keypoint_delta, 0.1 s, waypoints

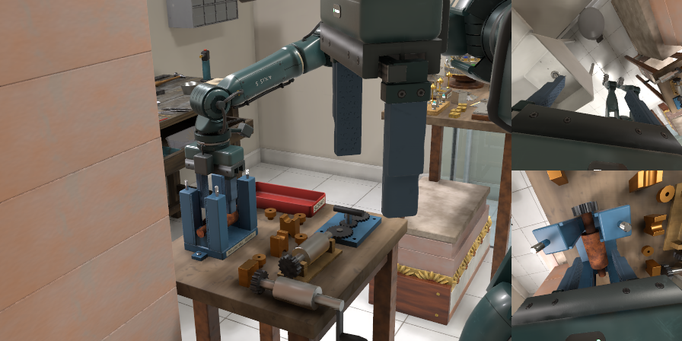R -97 473 1098, 0 100 0, 84 0 -54, 54. L 74 147 399, 0 100 0, -12 0 99, 110. Base. Camera 561, -2 35 94, 100 4 0

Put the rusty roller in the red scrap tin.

R501531500499499500499500500 L500500500 B500500500
